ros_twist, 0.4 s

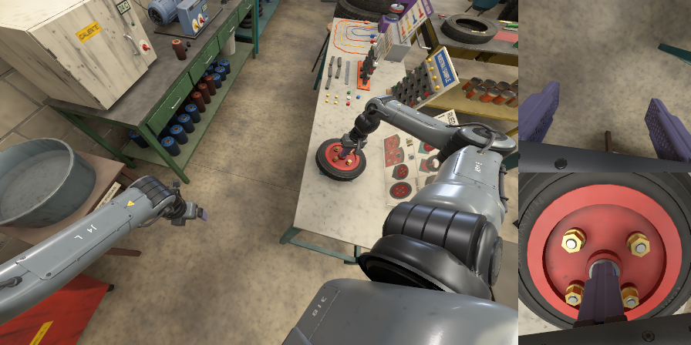R 239 -702 98, 0 0 -100, 75 66 0, 0. L 500 15 159, 0 -4 -100, -71 -71 3, 94. Base. Camera 204 -47 818, 33 -34 -88, -72 -69 0

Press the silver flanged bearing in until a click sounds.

right_twist: {linear: {x: -0.002, y: 0.000, z: 0.039}, angular: {x: 0.00, y: 0.00, z: 0.00}}
right_gripper: {position: 0.000}
left_twist: {linear: {x: 0.000, y: 0.000, z: 0.000}, angular: {x: 0.00, y: 0.00, z: 0.00}}
left_gripper: {position: 0.094}
cmd_vel: {linear: {x: 0.000, y: -0.001}, angular: {z: 0.002}}
